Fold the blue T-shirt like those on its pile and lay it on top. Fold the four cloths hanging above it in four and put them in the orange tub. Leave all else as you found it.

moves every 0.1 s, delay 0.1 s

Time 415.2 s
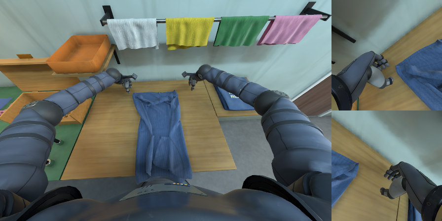C554 R543636401500600500495500600036t514521624i521572626m504572625r487572622l473575609e588574311 L433635396499600500505500400035t515478624i521428625m504428625r488428622l472425609e397574300 E497554

R474509500498500500500 L506512503498500499500
R469512500r500499500 L511516504
R468514499498500500500t500501500m500499500l500499500 L516514504498500500500
R469512498498500500500i500499500 L517511503498500500500
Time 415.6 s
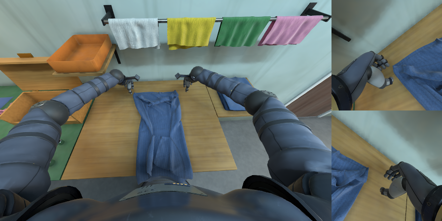C554 R534640400500600498495502600034t515522624i521571626m504572625r487572622l473574609e583575312 L437640396500600498505498400035t515478624i521428625m504428625r488428622l472425609e402576301 E497554

R472510498t500505499i500497499e475502507 L514509502498500500500
R475508498499500499500t500501500i500499500 L510509501
R480506499 L507508501499500500500
R485505500499500500500 L505506501
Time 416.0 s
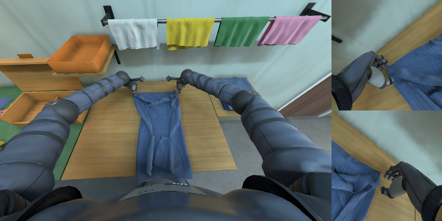C554 R522644400500600496495504600030t515525624i521570625m504571625r487572622l473574609e572577315 L442645397500600496505496400035t515478624i521428625m504428625r488428622l472425609e408578304 E497554

R493503500t500499500
hold
hold
hold
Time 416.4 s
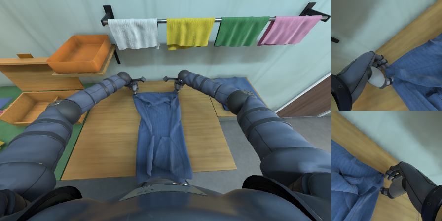C554 R519645400500600495495505600032t515523624i521570626m504571625r487572622l473574609e568578315 L443646397500600495505495400035t515478624i521428625m504428625r488428622l472425609e409578305 E497554

hold
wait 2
R501500499
hold
hold
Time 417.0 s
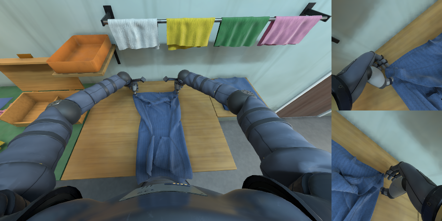C554 R519645400500600495495505600032t515523624i521570626m504571625r487572622l473574609e569578315 L443646397500600495505495400035t515478624i521428625m504428625r488428622l472425609e409578304 E497554

hold
R501503500501500500500m500499500r500499500l500499500 L501503500
R501507499i500499500m501500500r500498500l500498500 L502507500501500500500
R501511497502500500500t500504500i500497500m500499500 L503511499502500500500
R501513497502500500500t500502500i500499500m500498500 L502514499503500500500
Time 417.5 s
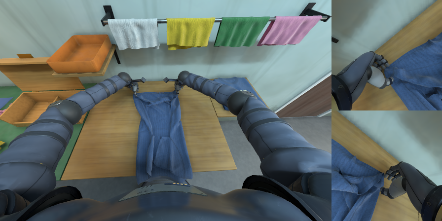C554 R519647399500600496495504600031t515523624i521570626m504570625r487570622l473572609e569580315 L444648397500600496505496400035t515478624i521428625m504428625r488428622l472425609e410580304 E497554

R501514497502500500500t500504499i500497499r500499500l500499500 L502514499
R501512498502500500500t500499500i499500500 L502512500502500500500
R501509498502500500500i500501500 L501508500
R501506498i500501500 L501506500501500501500
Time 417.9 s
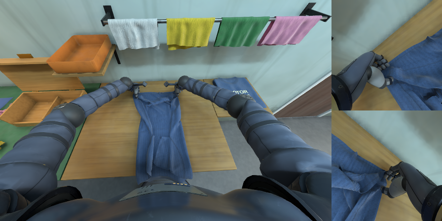C554 R520653398500600499495501600027t515526624i521568625m504569625r487569622l473571609e570583313 L445653397500600499505499400035t515478624i521428625m504428625r488428622l472425609e411583303 E497554

R500503499 L501503500
hold
R500500500
Ri500501500r500497500l500497500
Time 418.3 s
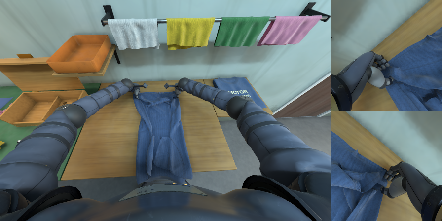C554 R520654398500600500495500600028t515525624i521568625m504568625r487569622l473571609e569583313 L445654397500600500505500400035t515478624i521428625m504428625r488428622l472425609e412583303 E497554

Rt500505500i500498500m500499500r500495500l500494500 Lr500502500l500502500
Rt501511498i500495499m500497499r500495500 Lt500494500i500503500m500501500r500505500l500506500
R500500499t501516496i500492499m500495499 Lt501488498i499506499m500503499
Ri500493499m500495499r500497500l500498500 Lt501483496i499509498m500505499r500504500
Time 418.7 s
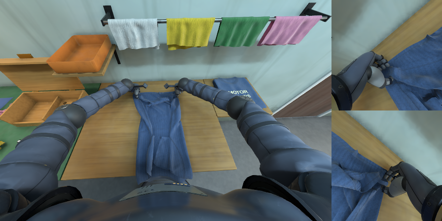C554 R520654398500600500495500600015t516535622i521564624m504566625r487564622l472566609e570583313 L445654397500600500505500400028t516473624i521431625m504429625r488432622l472430609e412583303 E497554

Rt500504499i500497500r500497500l500497500 Lt501488497m500505499r500503500l501503500
Rt500498501r500497500l500497500 Lt500496499i500503500r500503500l501503500
Rt500495502r500497500l500497500 Lt499502501m500502500r500503500l500503500
Rt500496502i500501501m500500501 Lt499502501m500502500r500503500l500503500
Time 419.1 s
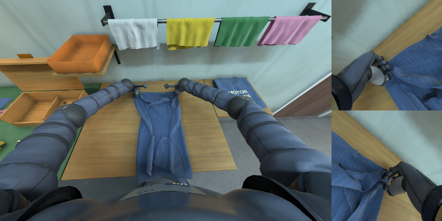C554 R520654398500600500495500600008t516538622i521561624m504563624r487561622l472563609e570583313 L445654397500600500505500400012t516463621i520437624m504434624r488435622l473433609e412583303 E497554

R500500499t500496502r500500499l500500499 Li500501500r500503500l500503500
Rt499494502i500503501m500502501r500503500l500503500 Lt500499500i500502500m500502500
Rt500501500i500499500m500499500r500498500l500498500 Lt500496499i500503499m500502500r500502500l500502500
R500500499t500507498i500496499m500498499 Lt501493499i500504499m500503500
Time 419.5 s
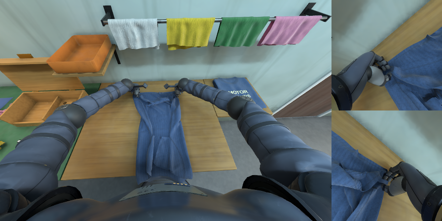C554 R520654398500600500495500600015t515533624i521562625m504563625r487561621l472563609e570583313 L445654397500600500505500400012t516464622i521438624m504436624r488438622l473436609e412583303 E497554

Rt501510497i500495498m500497499 Lt501492498i500505499m500503500r500502500l500501500
R500500499i500496499 Lm500503500l500502500
Rt500505499i500497499 Lt500495499i500503500m500503500r500503500l500502500
Rt501507498i500496499m500498500 Li500503500l500503500
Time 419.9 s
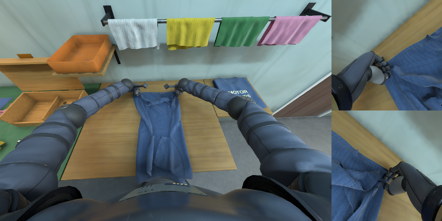C554 R520654397500600500495500600003t516541622i521558624m504561624r488557622l472559609e570583313 L445654397500600500505500400001t517457621i521442624m504440624r488441622l472439609e412583303 E497554

R501500499t501508497i500495498m500497499r500499500l500499500 Li500504499m500502499r500503500
Lt500495498i500505498m500503499r500503500l500503500
R500500499t501507497m500498499 Lt500496499i500505499m500502500
Rr500499500l500499500 Lt500495498m500502500
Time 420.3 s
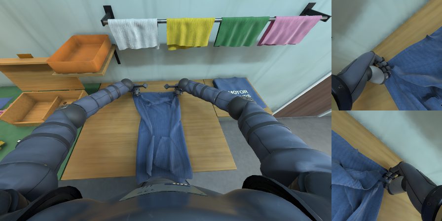C554 R520654397500600500495500600000t516543621i521558624m504558623r488557622l472558609e571583313 L445654397500600500505500400000t517457621i521442624m504442624r488444622l472442609e412583303 E497554

Ri499494499 Lt500494498i500506499
R500500499 Lt500492497i500507498m500502499r500501500l500501500
Rm500499500
R500500499t501507498m500498500r500499500l500499500 Lm500502500r500501500l500502500
Ri500494498 Lm500502500
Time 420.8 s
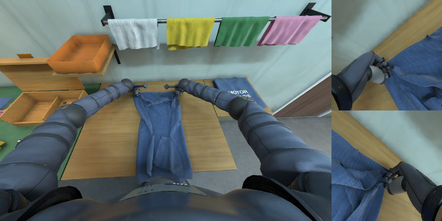C554 R520654397500600500495500600000t516543621i521557625m504557624r488556622l472558609e571583313 L445654397500600500505500400000t517457622i521443625m504443624r488445622l472444609e412583303 E497554

Rt501508497i500493498r500499500 Lr500501500
Rt501509497m500498500r500499500l500499500 Lt500491497i499507497m500502499
hold
Rr500499500
Ri499492497m500498499r500499500l501499500 Li499508498r500501500
Rt501509496i499491497r500499500
Rr500499500
Rl500499500 Lt501491497i500509497m500503500l500501500
hold
Lt501490496r500501500
Lt500489496i499510497m500503499l500501500
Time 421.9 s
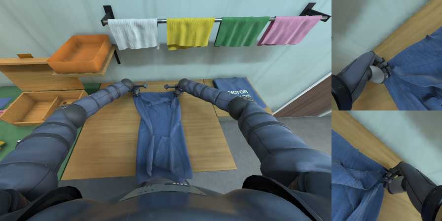C554 R520654397500600500495500600000t516544622i521557625m504556624r488553622l473555609e571583312 L445654397500600500505500400000t517457622i521443625m504445625r488447622l472445609e412583303 E497554

R501498500 L499498500
R503494500 L498495500r500501500
R505490500 L497491500m500503499l501501500
R508486500 L495488499t501488495i500510496r500501500
R512486501 L492487499l500501500e489491499
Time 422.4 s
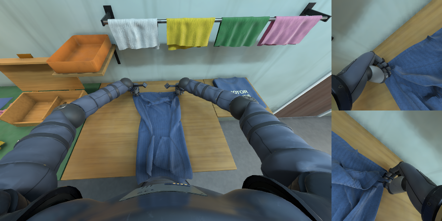C554 R521652397500600500495500600000t516544622i521557625m504556624r488553622l473555609e573582312 L444652397500600500505500400000t516457623i521443626m504445625r488449622l472446609e411582303 E497554

R515489502e513492500 L490489499
R517494502e513493499 L489493499
R519497503 L488497499
R520500503 L487498499
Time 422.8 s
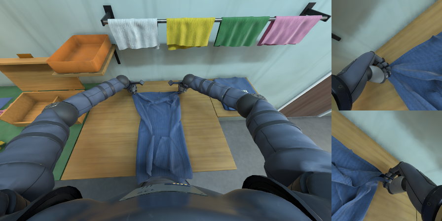C554 R528647398500600500495500600000t516544622i521557625m504556624r488553622l473555609e579579312 L440648397500600500505500400000t516457623i521443625m504446625r488449622l472447609e406579302 E497554

R520500503 L486498498
R519500503 L487499498m500503499
R516500503 L489500499
R514500502 L491500499
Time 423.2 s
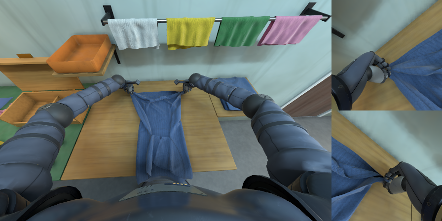C554 R535647399500600500495500600000t516544622i521557625m504556624r488553622l473555609e583579311 L434647397500600500505500400000t516457623i521443625m504446625r488449622l472447609e403579301 E497554

R510500502 L493500499
R506500501 L496500499
Lr500501500
hold
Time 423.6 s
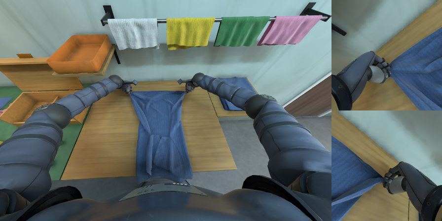C554 R540647400500600500495500600000t516544622i521557625m504556624r488553622l473555609e584579310 L431647396500600500505500400000t516457623i521443625m504446625r488449622l472447609e401579300 E497554

hold
hold
hold
hold
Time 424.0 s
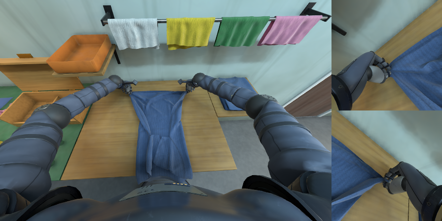C554 R540647400500600500495500600000t516544622i521557625m504556624r488553622l473555609e585579310 L431647396500600500505500400000t516457623i521443625m504446625r488450622l472447609e401579300 E497554

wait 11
R502500502 L499500501
R505500504 L497500502
R507500506 L496500503
R509500507 L496500503
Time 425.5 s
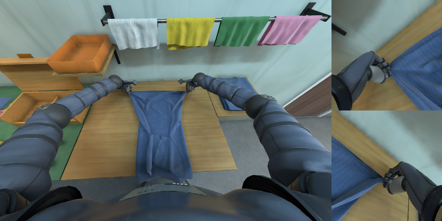C554 R541647400500600500495500600000t516544622i521557625m504556624r488553622l473555609e584579310 L431647397500600500505500400000t516457623i521443625m504446625r488450622l472447609e402579300 E497554

R510501508 L496501503
R509503509 L496503504
R506506507 L497507504
R503509505 L498509503
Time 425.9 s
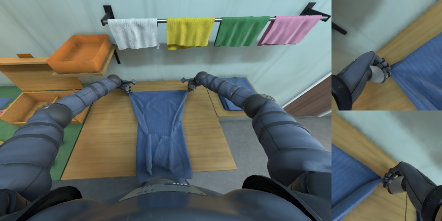C554 R545648404500600500495500600000t516544622i521557625m504556624r488553622l473555609e583579311 L429648398500600500505500400000t516457623i521443625m504446625r488450622l472447609e403579301 E497554

R502510504 L498510502
R500509502 L499509501
R500507501 L500507500
R501505500 L500505501
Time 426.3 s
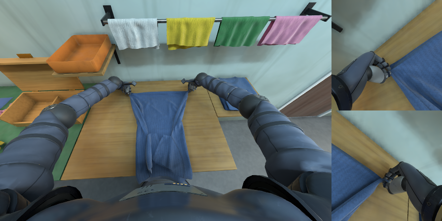C554 R546652406500600500495500600000t516544622i521557625m504556624r488553622l473555609e579580311 L428652399500600500505500400000t516457623i521443625m504446625r488450622l472447609e406581301 E497554

R500503500
hold
hold
hold
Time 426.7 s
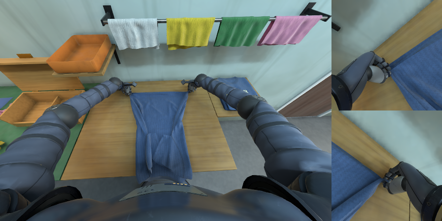C554 R546653406500600500495500600000t516544622i521557625m504556624r488553622l473555609e578581311 L428653399500600500505500400000t516457623i521443625m504446625r488450622l472447609e407581302 E497554

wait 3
R498497500500500501500 L502497500500500499500
R495493500500500502500 L505493501500500498500
R492489501500500504500 L508489502501500496500
R489487502500500505500e501493502 L511487503501500495500
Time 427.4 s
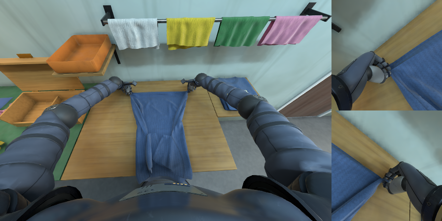C554 R544651406497600500495500600000t516544622i521557625m504556624r488553622l473555609e579580312 L431651400503600500505500400000t516457623i521443625m504446625r488450622l472447609e406581302 E497554

R486488502500500506500 L514488503500500494500
R484489502500500506500 L516490503500500493500
R483492501499500507500 L516492503500500493500
R483493502499500507500 L517493504501500493500
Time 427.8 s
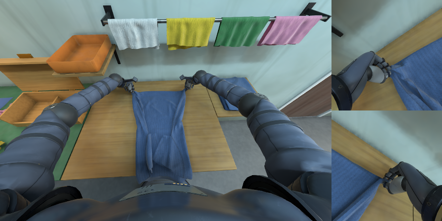C554 R538647407489599500495500600000t516544622i521557625m504556624r488553622l473555609e579579312 L436647401511599500505500400000t516457623i521443625m504446625r488450622l472447609e406580302 E497554

R483496501500500507500 L517495503501500493500
R482496501500500507500 L518496503500500493500e506499503
R482497501500500507500 L518497503500500493500e507499504
R482497502500500508500 L518497503501500493500
